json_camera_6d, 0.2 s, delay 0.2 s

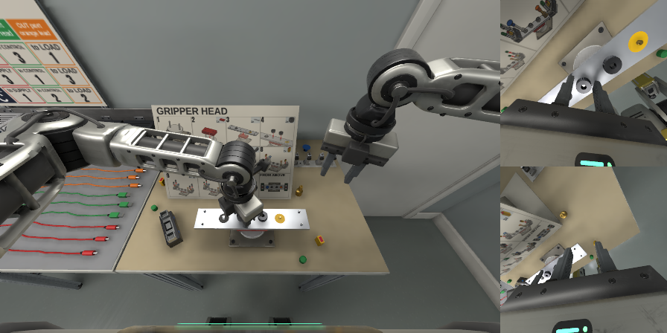R 200 17 387, 0 66 75, 91 32 -28, 42. L -23 132 444, 0 66 75, 59 60 -53, 36. Base. Head 0 49. Camera 1356, 0 -66 -75
{"right": {"position": [0.200, 0.017, 0.387], "rotation": [0.423, -0.680, 0.598, 0.906, 0.317, -0.281], "gripper": 0.042}, "left": {"position": [-0.023, 0.132, 0.444], "rotation": [0.806, -0.447, 0.388, 0.592, 0.605, -0.532], "gripper": 0.036}, "base": [0.000, 0.000, 0.000], "head": [0.000, 0.851]}

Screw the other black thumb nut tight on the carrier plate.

{"right": {"position": [0.200, 0.017, 0.387], "rotation": [0.424, -0.680, 0.598, 0.906, 0.317, -0.281], "gripper": 0.042}, "left": {"position": [-0.023, 0.132, 0.444], "rotation": [0.806, -0.447, 0.388, 0.592, 0.605, -0.532], "gripper": 0.000}, "base": [0.000, 0.000, 0.000], "head": [0.000, 0.850]}
